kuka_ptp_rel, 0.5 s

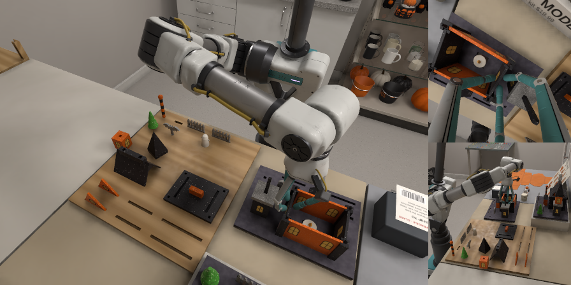R joints 133 6 -100 85 -60 85 -17, 492 146 93, -1 2 -100, 4 -100 -2, 19, tips 0 -16 200, 14 8 199, -14 8 199. Torso joints 168. Base. Camera 857 118 651, -61 -30 -74, -46 89 1

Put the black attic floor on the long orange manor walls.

PTP_REL {A1 3.51, A2 -0.07, A3 0.78, A4 -2.41, A5 3.24, A6 2.72, A7 -1.97}
GRIP(37.0)
SET_thumb({thumb_x 0.0, thumb_y -8.4, thumb_z 0.0})
SET_index({index_x 7.6, index_y 4.2, index_z 0.1})
SET_middle({middle_x -8.5, middle_y 5.0, middle_z 0.1})
SET_torso({t1 -2.2})
